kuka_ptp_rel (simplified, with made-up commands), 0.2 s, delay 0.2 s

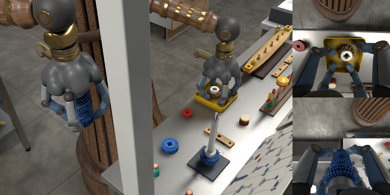R joints 72 53 -100 116 53 -98 -23, 547 -298 282, 0 0 -100, 38 92 0, 50, tips 0 -33 177, 33 0 176, 0 37 177, -37 0 177. L joints -90 38 132 103 -28 -77 -63, 422 239 31, 0 0 -100, -93 36 0, 87, tips 0 74 178, 38 1 179, 0 -33 180, -40 0 179. Torso joints 653. Base. Camera 1134 -376 832, -68 30 -66, 43 90 -3

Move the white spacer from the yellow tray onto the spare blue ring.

R: PTP_REL {A1 -0.05, A2 0.01, A3 0.05, A4 -0.02, A5 0.03, A6 -0.03, A7 0.01}
R: GRIP(35.9)
L: PTP_REL {A1 -0.28, A2 0.81, A3 1.39, A4 1.36, A5 0.17, A6 -0.03, A7 -1.46}
L: GRIP(70.6)
L: SET_thumb({thumb_x 0.0, thumb_y -8.3, thumb_z 0.1})
